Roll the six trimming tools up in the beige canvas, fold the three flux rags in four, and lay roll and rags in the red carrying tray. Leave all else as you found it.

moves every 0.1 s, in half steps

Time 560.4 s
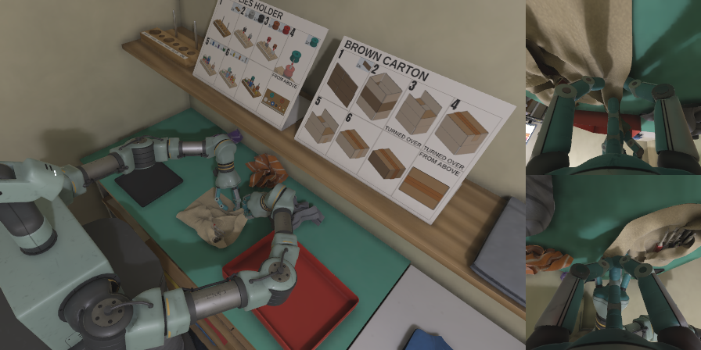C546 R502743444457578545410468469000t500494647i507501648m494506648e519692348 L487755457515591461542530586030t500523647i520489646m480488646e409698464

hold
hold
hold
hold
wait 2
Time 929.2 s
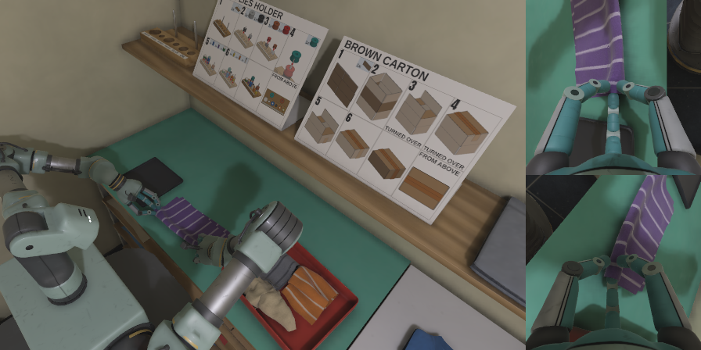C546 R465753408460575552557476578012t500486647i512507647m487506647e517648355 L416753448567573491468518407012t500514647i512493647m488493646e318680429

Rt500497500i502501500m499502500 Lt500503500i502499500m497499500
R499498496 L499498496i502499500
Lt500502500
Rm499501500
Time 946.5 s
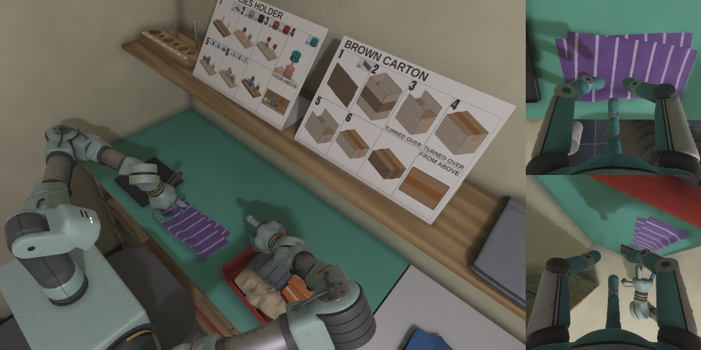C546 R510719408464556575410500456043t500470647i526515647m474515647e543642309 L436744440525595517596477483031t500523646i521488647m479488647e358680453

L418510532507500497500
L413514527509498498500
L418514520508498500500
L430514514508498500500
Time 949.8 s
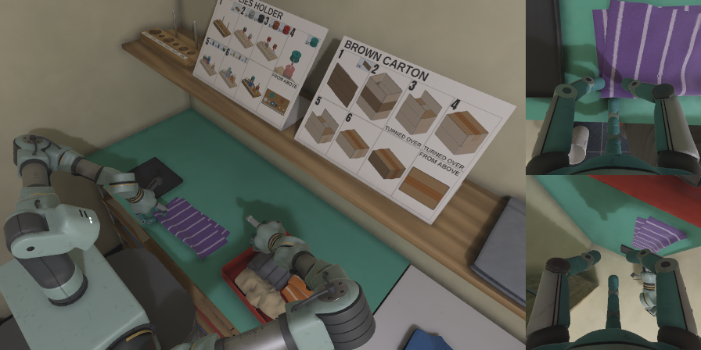C546 R510719408464556575410500456043t500470647i526515647m474515647e543642309 L419756445527594523596477482028t500521646i519489647m481489647e336683443

Lt500496500m504503500
Lt500496500i495503500m505503500
Lt500496500i495503500
Lt500496500i495503500m505503500
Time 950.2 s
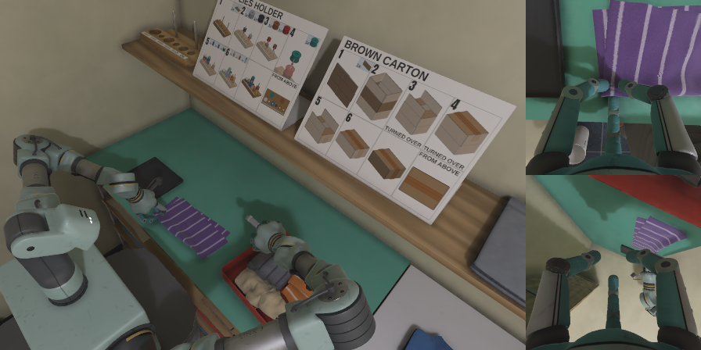C546 R510719408464556575410500457043t500470647i526515647m474515647e543642309 L419756445527594523596477482016t500516646i513492647m486492647e336683443

Lt500496501i495503500m505503500
Lt500496501i495503500m505503500
Lt500495500i495503500m505503500
Lt500494499i494503499m505503499
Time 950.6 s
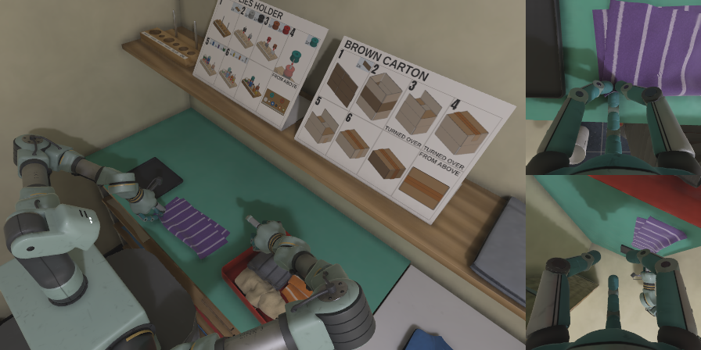C546 R510719408464556575410500457043t500470647i526515647m474515647e543642309 L419756445527594523596477482004t500511647i508496647m491495647e336683443

Lt500494499i494503499m505503499
Lt500495500i494503499m506503499
Lt500494500i493504499m507503499
Lt500496499i496502498m504502498
Lt500486493i482510489m518510489
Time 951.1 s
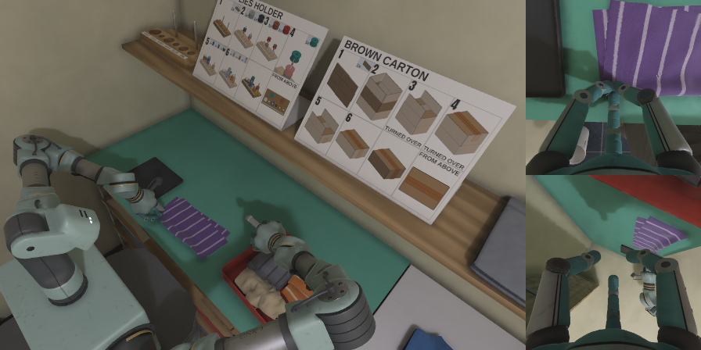C546 R510719408464556575410500457043t500470647i526515647m474515647e543642309 L419756445527594523596477482001t500508648i507496649m491495649e336683443

Lt500476485i470517476m530517477
Lt500470479i463521466m537521467
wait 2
L502486498
L508472502
L515452505
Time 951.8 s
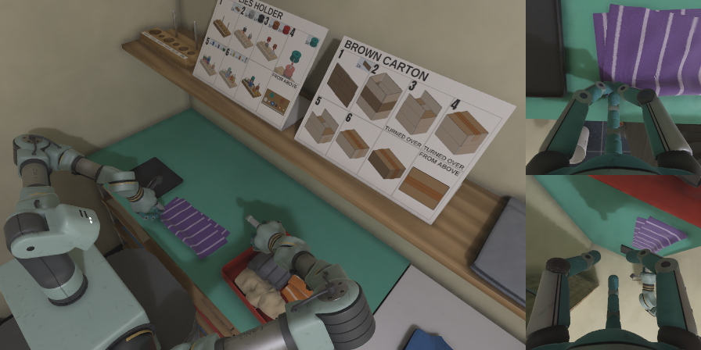C546 R510719408464556575410500456043t500470647i526515647m474515647e543642309 L419754445527594523596477482000t500507648i506496649m491495649e336683443

L521438506e520478512
L527432508500500502500
L531428507497500504500
L538430504497500505500
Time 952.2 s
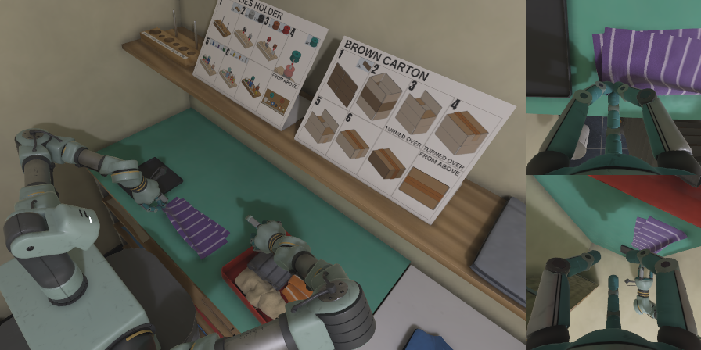C546 R510719408464556575410500457043t500470647i526515647m474515647e543642309 L424744447526594522596478483000t500507648i506496649m491495649e339680445

L540430502495500505500
L541430500495500505500
L539430498495500505500
L540428496495500505500
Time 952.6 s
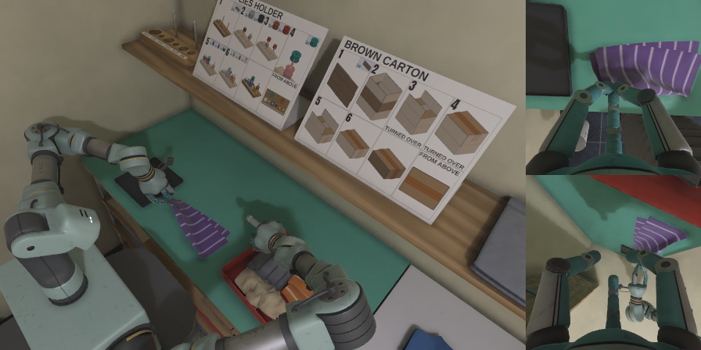C546 R510719408464556575410500457043t500470647i526515647m474515647e543642309 L430733447523595520597480483000t500507648i506496649m491495649e347676449

L540430494
L540430492495500503500
L539430492495498503500
L539430490493498503500
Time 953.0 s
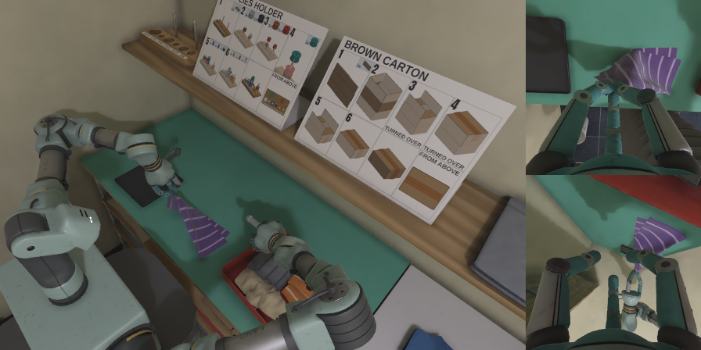C546 R510719408464556575410500457043t500470647i526515647m474515647e543642309 L437722446521596517597482484000t500507648i506496649m491495649e355670452

L539430488493496503500
L540430486493496503500
L540430486493496503500
L538430485493496503500
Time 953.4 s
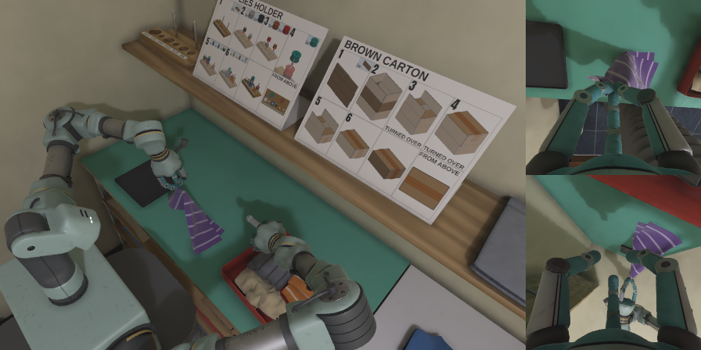C546 R510719408464556575410500457043t500470647i526515647m474515647e543642309 L443711445519597514598483487000t500507648i506496649m491495649e364664454

L538430483492494500500
L539426481491488502500e551452500
L539422480489482502500
L539418480487474501500
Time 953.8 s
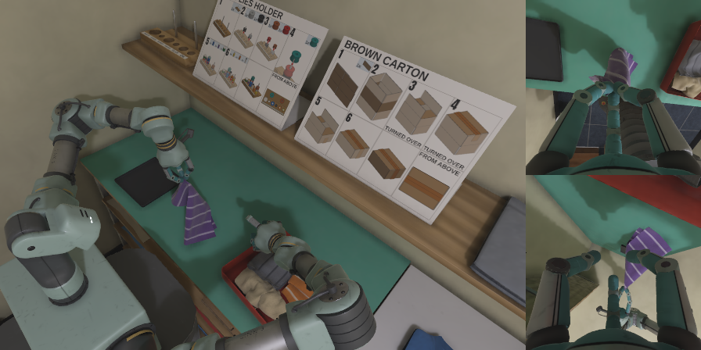C546 R510719408464556575410500457043t500470647i526515647m474515647e543642309 L450700442517598510598483495000t500507648i506496649m491495649e372657454

L539418480487466501500
L537422481487460501500
L533428480486456499500
L524442485486456499500
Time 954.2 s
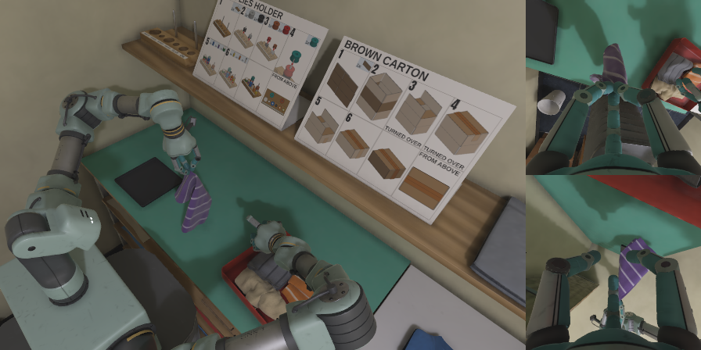C546 R510719407464556575410500456043t500470647i526515647m474515647e543642309 L455688439515599506597484518000t500507648i506496649m491496649e380649452

L517456487486458499500
L510468490486458499500
L506476491488458498500
L504480493488456498500
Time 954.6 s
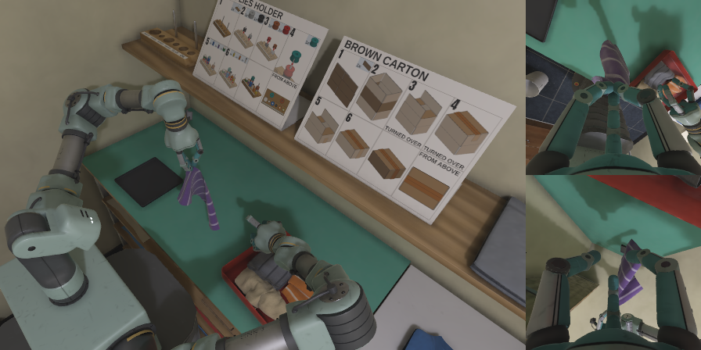C546 R510719407464556575410500456043t500470647i526515647m474515647e543642309 L457683437515599502591486539000t500507648i506497649m491496649e384647452

L503482495487456495500
L503482495487454495500
L501484494487456493500
L501488496491468496500
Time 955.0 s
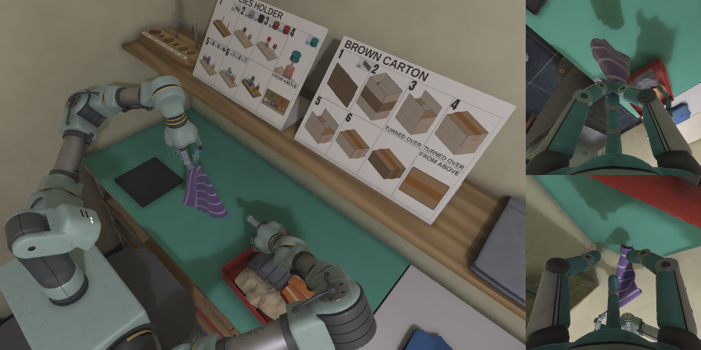C546 R510719407464556575410500456043t500470647i526515647m474515647e543642309 L458680437517598498576488564000t500507648i506497649m491496649e384648452

hold
hold
L498498498500498500500
hold
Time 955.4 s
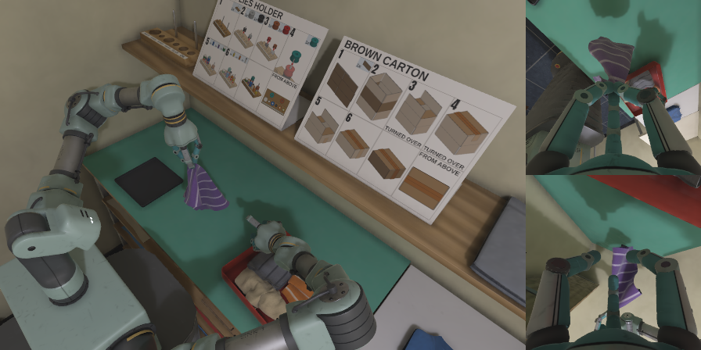C546 R510719407464556575410500457043t500470647i526515647m474515647e543642309 L458680437518598498573488567000t500507648i506497649m491496649e384648452

hold
hold
hold
hold
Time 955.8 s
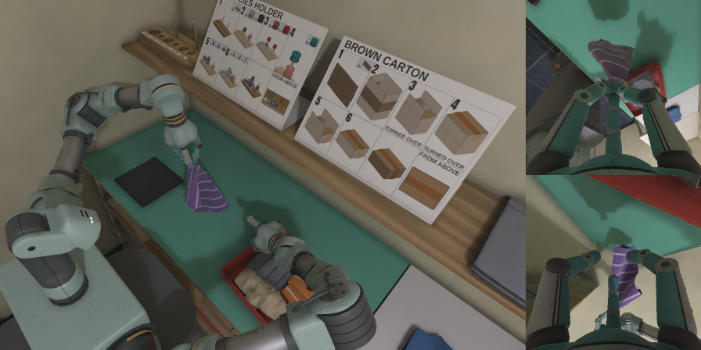C546 R510719407464556575410500456043t500470647i526515647m474515647e543642309 L458680437518598498573488568000t500507648i506497649m491496649e384648452

L501494496496486497500
L501490496493470496500
L501488494489458496500
L499488494487452495500
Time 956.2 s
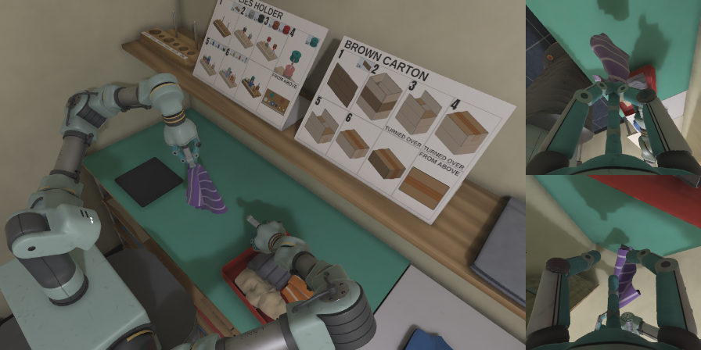C546 R510719407464556575410500456043t500470647i526515647m474515647e543642309 L458679436520598497564490576000t500507648i506497648m491496649e384649452

L499490494487452495500
L499490496487452495500
L501490496486452497500
L501490496486452499500
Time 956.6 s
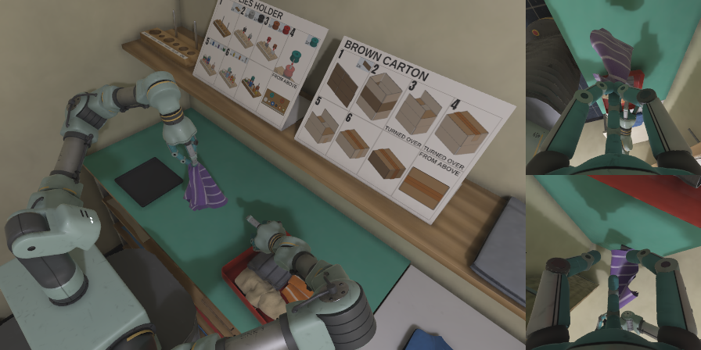C546 R510719407464556575410500456043t500470647i526515647m474515647e543642309 L459677436523597495537496593000t500507648i506497648m491496649e383651453

L501492494485454501500
L501492494485454503500
L501494494483456503500
L501494494483458505500
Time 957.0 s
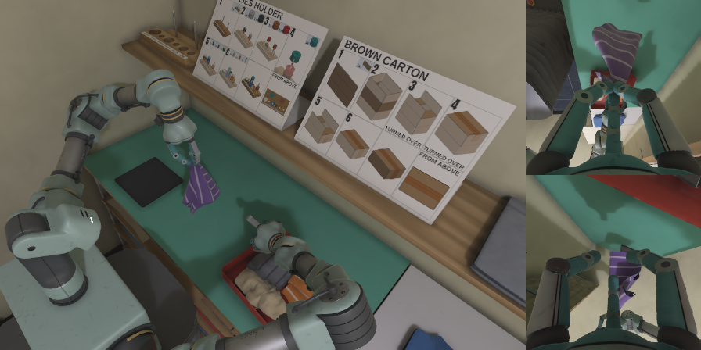C546 R510719407464556575410500456043t500470647i526515647m474515647e543642309 L459677435524597493512505599000t500507648i506498648m491496649e384652453

L501496494482458507500
L501496494480460506500
L501496494480460506500
L501496494478460506500
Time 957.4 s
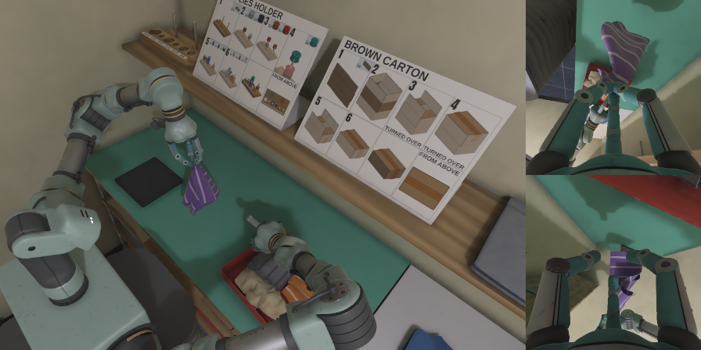C546 R510719407464556575410500456043t500470647i526515647m474515647e543642309 L459676435522597487489515598000t500507648i506498648m491496649e386653453

L501496496478460506500
L501496496476460505500
L501496496474460505500
L501496494474460505500
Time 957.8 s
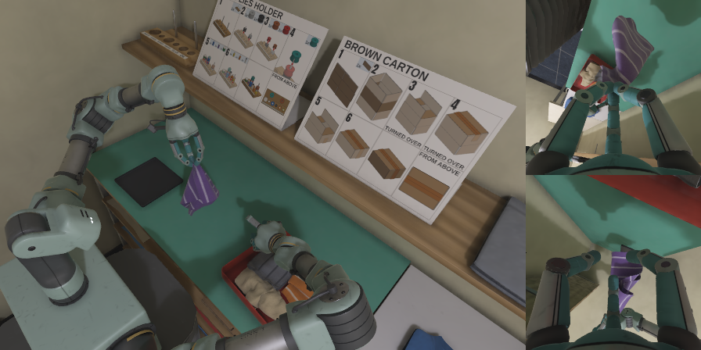C546 R510719407464556575410500456043t500470647i526515647m474515647e543642309 L460676434523595479467528590000t500507648i506498648m491495649e386655454

L501496496473460503500
L499496494473460503500
L499496496473460503500
L499496496473460504500
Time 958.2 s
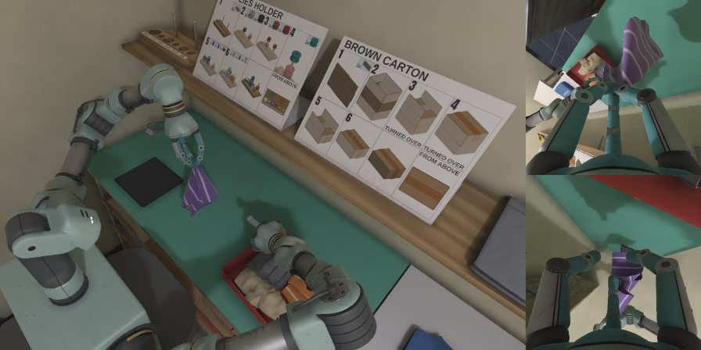C546 R510719407464556575410500456043t500470647i526515647m474515647e543642309 L460676433527592471447539575000t500507648i506498648m491495649e386660455

L499498496471460504500
L499498494471462504500
L499498494471462504500
L499498494471462504500
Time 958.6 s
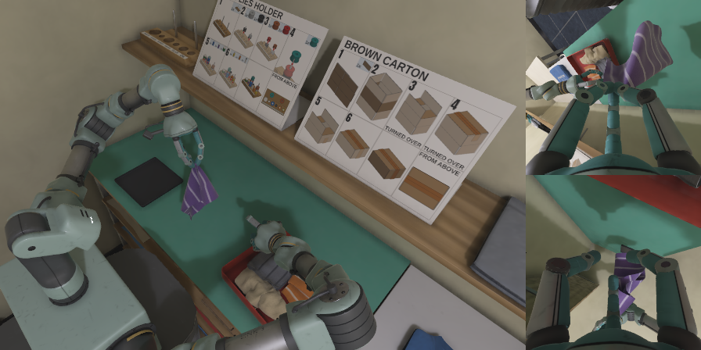C546 R510719407464556575410500457043t500470647i526515647m474515647e543642309 L460676433532587462432549555000t500507648i506498648m491495649e385665456

L499498496471460504500
L499498496471460504500
L499498496473466503500
L499498494479474502500
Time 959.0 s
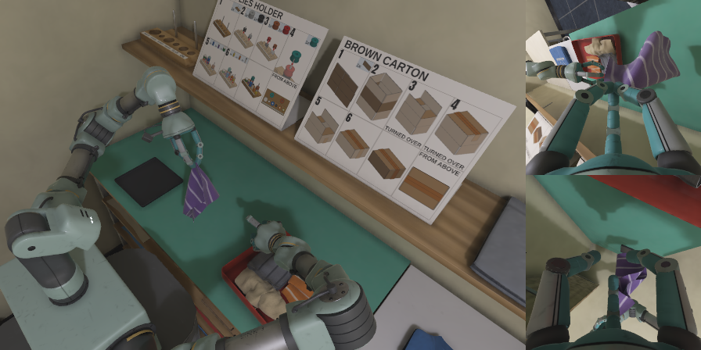C546 R510719408464556575410500456043t500470647i526515647m474515647e543642309 L460676432539581456422554531000t500507648i506498648m491495649e383670456

L499498496487484501500
L499498496494492501500
hold
hold
hold
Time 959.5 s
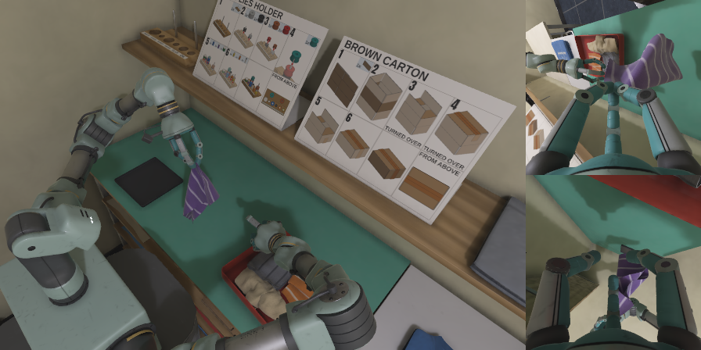C546 R510719408464556575410500456043t500470647i526515647m474515647e543642309 L460676432541579455420555525000t500507648i506498648m491495649e382672457

hold
hold
hold
hold
